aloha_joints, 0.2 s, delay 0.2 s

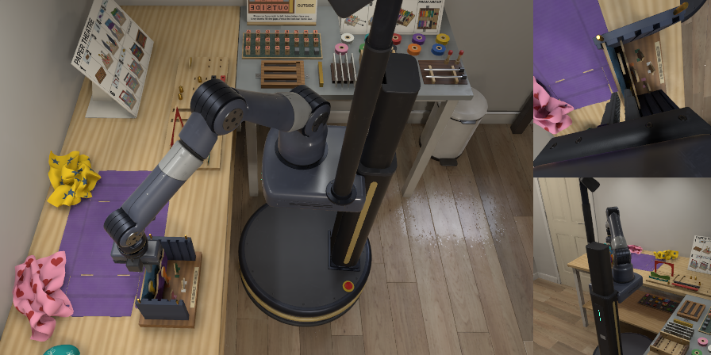R joints -47 56 60 -1 63 -45, 455 424 163, 2 0 -100, -100 -5 -2, 11. Torso joints 579. Base. Camera 104 876 1293, 4 -56 -83, -100 -7 0
[-0.824, 0.983, 1.039, -0.011, 1.107, -0.787, 0.10, 0.579, 0.000, 0.000, 0.000]

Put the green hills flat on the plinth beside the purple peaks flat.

[-0.743, 0.797, 1.264, -0.011, 1.067, -0.868, 0.14, 0.579, 0.000, 0.000, 0.000]
